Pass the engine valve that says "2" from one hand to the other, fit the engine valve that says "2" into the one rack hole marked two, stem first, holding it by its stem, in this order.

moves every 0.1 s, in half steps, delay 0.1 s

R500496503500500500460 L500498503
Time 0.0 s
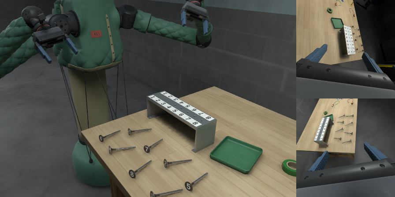C527 R414572486561564454436506424110e282614516 L551557541495562422410463476110e588599679

R504498501500498500460
R511502496500496500460
R522508487499494502460
R537516480499490502460
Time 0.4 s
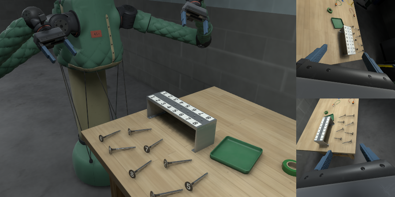C527 R416573484562564455437507422076e282614516 L551558541495562422410463476110e588599679

R553524473499484502462 L501498506
R567530461499480504500
R577532455499478504500e547486455
R581534453498476503500e569518455 L500496503
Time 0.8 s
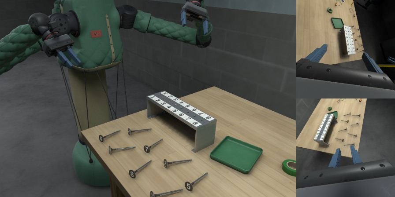C527 R429579477565566463447504415030e285607510 L551558542495562422410463476110e588599679

R583536453498476503500
R585536451500476503500
R583536453500476503500
R583536453498474503500 L499498504
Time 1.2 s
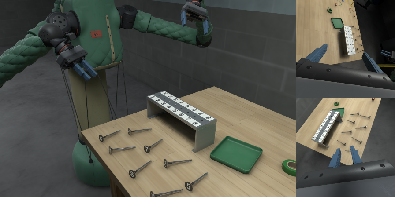C527 R447588465569568475463503407030e300612501 L551558541495562422410463476110e588599679

R583536453498474503500
R583536453498476503500
R583536453498476503500
R583536453498476503500e611530476
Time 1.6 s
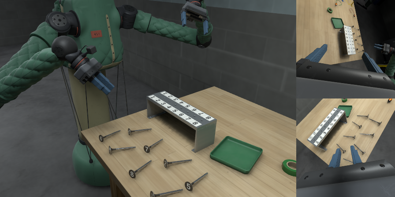C527 R465597454570570487481501402030e319619495 L551558541495562422410463476110e588599679

R583536453499476504500
R585536451499476504500 L499496504
R583536450498476503500
R581536453498476503500
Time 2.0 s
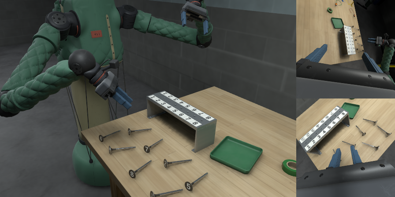C527 R483605443569572500500500400030e341623490 L551558541495562422410463476110e588599679

R581536453499478504500
R582536451499476504500
R582536451498476503500e623488490
R577538455498480503500
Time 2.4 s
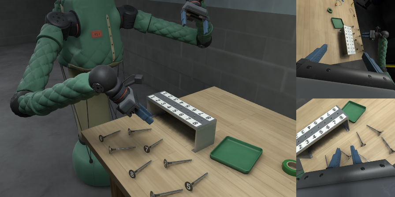C527 R501614432566574512518500402030e362622487 L551558542495562422410463476110e588599679

R573544460499484502500
R568548463499488502500
R559552472499492502500
R552554477
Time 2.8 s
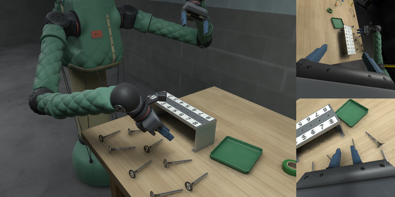C527 R517625424563575520530501404030e383618486 L551558542495562422410463476110e588599679

R542552484
R534542488498500499500
R523530492
R514518495
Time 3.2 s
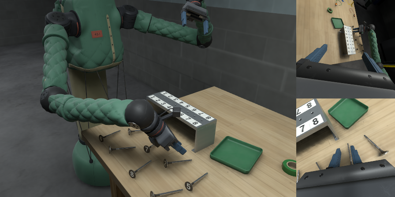C527 R526636420562575521531500405030e394617488 L551558542495562422410462476110e588599679

R506508499
R502502501
hold
hold
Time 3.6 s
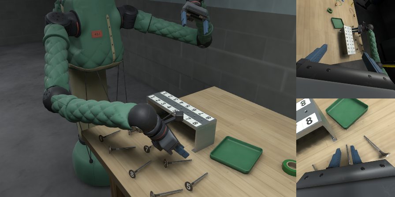C527 R528638420562575520531500405030e397617488 L551558542495562422410462476110e588599679

hold
hold
R497496500
R494494501
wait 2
R499496502
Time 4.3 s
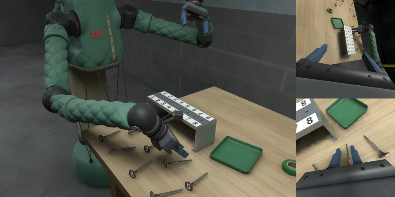C527 R527638419562575520531500405030e396617488 L551558542495562422410462476110e588599679

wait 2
R499502502
R500508503
R503518502
R506526502
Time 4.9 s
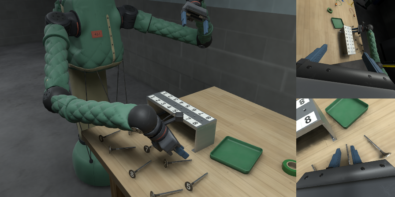C527 R528639420562575520531500405030e396618489 L551558542495562422410462476110e588599679

R508528503499500502500
R506524502e537504510
R503516502
R502510504
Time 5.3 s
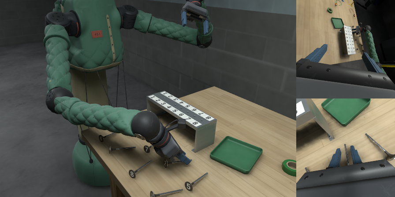C527 R530646420562576520531500405030e399619490 L551558542495562422410462476110e588599679

R500502503
hold
R497496500500498500470
R497496500
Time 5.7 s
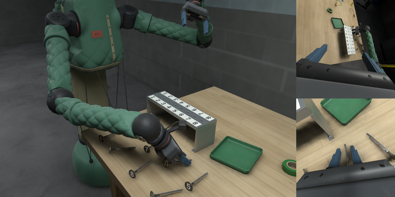C527 R530647420562576520531500405030e399621491 L551558542495562422410462476110e588599679

hold
hold
hold
hold
R497490500 L490498493492490501460
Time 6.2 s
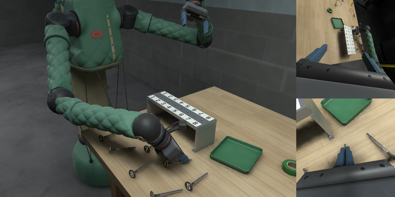C527 R530647420561576520532500405005e400620491 L551558542495562422410462476110e588599679

R494482501 L482502484484478501460
R492468501501502498500 L472510471472464501460
R489458502503504500500 L463516460462452501460e474562461
R486452505506508502500 L461522456457450500464e465574446
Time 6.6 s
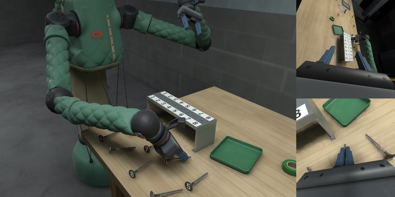C527 R529643420562576520530500405005e399619490 L548560537511549414417457465056e586604677

R486452509510510503500 L461524456455454496500e451592433
R485452516515514506500 L463530457455458493500
R485450524521524508500 L467538458454464491500
R486448532528532509500 L471546458457472487500
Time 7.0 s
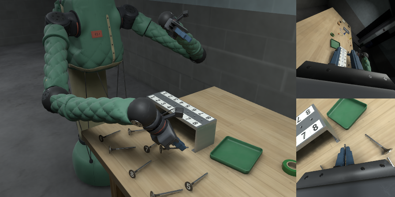C527 R527633422561576521521510403005e396617488 L540566527541519411429446455030e577622664

R486448542534536511500 L474552461462484481500
R486448545536538512500 L480552463468494476500
R485450546538542513500 L488554466474506471500
R485450546539542514500e505506504 L492554467480516467500
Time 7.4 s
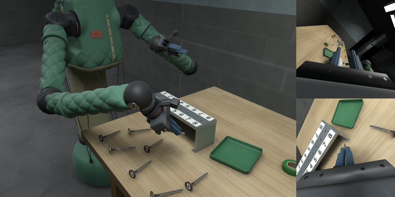C527 R523623430561576523491535407005e391618487 L535577518550490414425445463030e564642660

R487450548539542514500e508508506 L496554469484524461500
R488454549539542514500 L496552469490530457500
R487458548539542514500 L497548470495536454500
R485464546539542514500 L496542472497542450500
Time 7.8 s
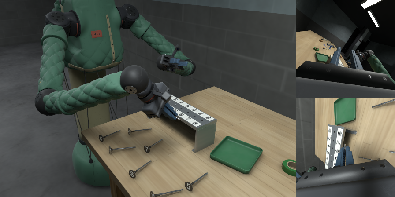C527 R520613440560576525459557429005e388620488 L534588510527469409407468484030e562646670

R485470546538542513500 L495536476501544448500
R485476549539544514500 L494532478505546446500
R484482551539542514500 L491522478511546446500
R484484551539542514500e500526513 L487514478514546445500
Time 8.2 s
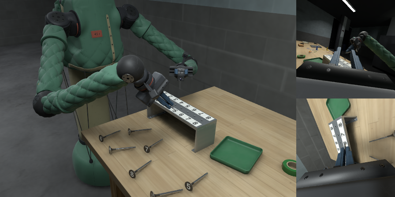C527 R517608450561575527434566464005e385623489 L532597505484470406401505515030e566643677

R484484548540542513500e502528514 L484502478517544445500e545424457
R485486549540542513500e501526516 L477494478522542444500e555396444
R485484546536540512500e500520513 L474478478527536448500e549386435
R483486545533538512500e500520513 L470472477533530450500e535398424
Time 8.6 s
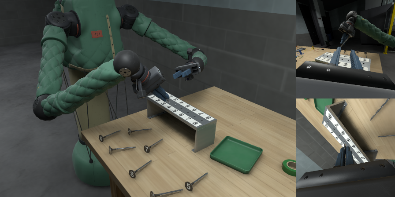C527 R514605460562573529423563506005e382629491 L528598499448496414420537547030e576626671

R484486541533536512500e503520512 L461464478541520456500e521406413
R487488540533536512500 L455452476548510459500e509412399
R486486542533536512500 L446442472556498462500e491418376
R486486542533536512500 L438438466564484465500e469426349
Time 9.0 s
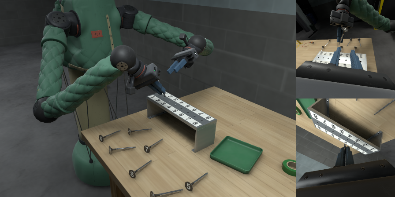C527 R511603469563572529424550542005e380633494 L520590494444539427439540569030e582605654

R486486539532534511500 L442448467554480471500e456448356
R488488536527530508500 L459484472529488484500e463482407
R493490530522524507500 L479512482509496494500e477506458
R498492523515516506500 L493516492
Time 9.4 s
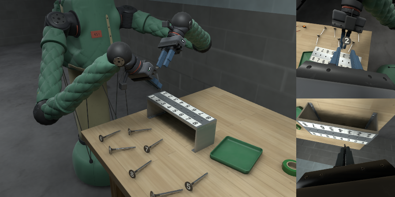C527 R508601476565570529434532568005e379637497 L510584486459568439437527573030e576593630

R498492513508508503500 L495504496
R500496507 L496502499
L497498500
hold
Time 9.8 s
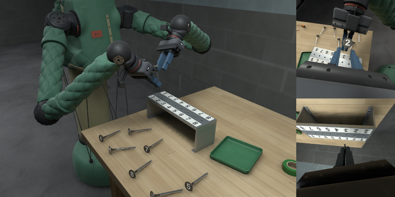C527 R508600478565570529438527573005e379639498 L509586485459568439437528573030e575594627

hold
R499496504
hold
R501496506 L501494506
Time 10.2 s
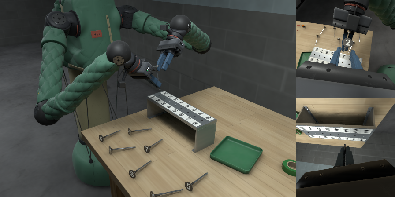C527 R508600478565570529438527573005e379639498 L509586485459568439437528573030e575594627

R502496507 L501494508
hold
R502496504
hold
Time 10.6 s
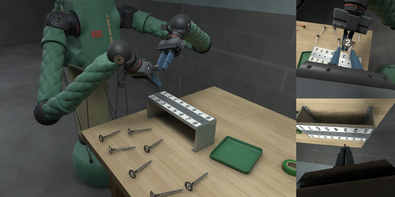C527 R508600479565570529438527573005e379639498 L509586486459568439437528573030e575594628

hold
L497500500
L494504495
L490512487
L486518482
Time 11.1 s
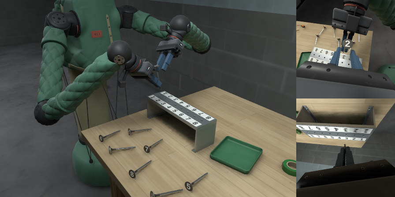C527 R508600479565570529438527573005e379639498 L508587484459568439437528573030e575594627

L485520484
L488516489500498500470
L493508492
L497500498499500502500
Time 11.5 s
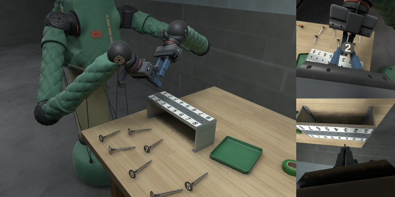C527 R508601479565570529438527573005e379639498 L506591480460568439437527573020e573596624

L499498502
hold
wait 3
R500496503500500500525
hold
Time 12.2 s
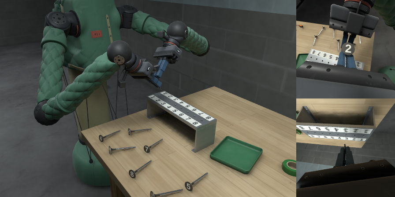C527 R508601479565570529438527573005e379639498 L505592480459568439437527572004e572597624

hold
hold
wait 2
R498494503
R494490501
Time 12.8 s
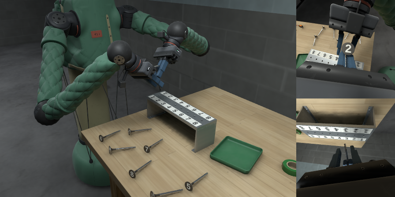C527 R508600479565570529438527573030e379639498 L505592480459568439437527573004e572597624

R485482496 L501498506502498501500
R475476494 L502500507503494502500
R462472487500500500540 L506504512504490505500
R450474480500500500540 L510510517506482509500
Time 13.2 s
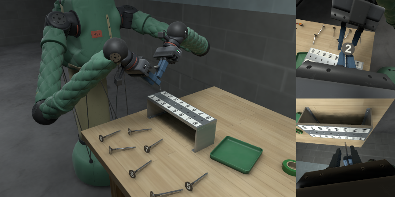C527 R504597477565570529438527573030e377637496 L506592480460568439434525571004e572597624

R440480477500500500540 L516516522509476512500
R432486474500500500527e460498497 L518520526509472514500
R437490477e463500500 L520522527511470516500
R446494479e467500500 L518524526512470517500
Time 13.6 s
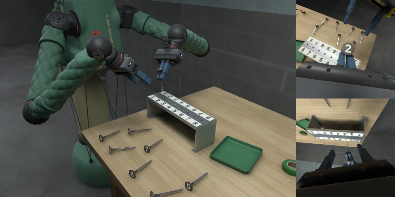C527 R491594471565570529438527573079e368636495 L509597485465569436420514559004e574600629

R458494483 L516522525512472514500
R471496488 L513524522509478512500
R485496496 L510522517506484509500
R493498502 L507520510504490505500
